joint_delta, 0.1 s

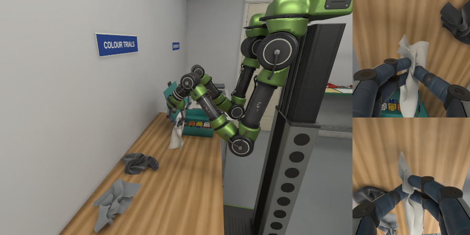R joints -16 5 136 -2 -100 -162, 457 -94 1113, 0 18 -98, -100 -1 0, 0, tips 0 -9 145, 12 4 147, -12 3 147. L joints -13 4 137 -1 -101 -164, 455 115 1112, -1 -17 -99, 100 1 -1, 0, tips 0 11 145, 12 -8 146, -12 -5 146. Torso joints 719. Base. Camera 276 944 1494, 20 -90 -38, -98 -21 0

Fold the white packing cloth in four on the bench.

Rt500521489i500483491m500484492 L500500500500500500499t500478489i500516493m500517491 B500500500
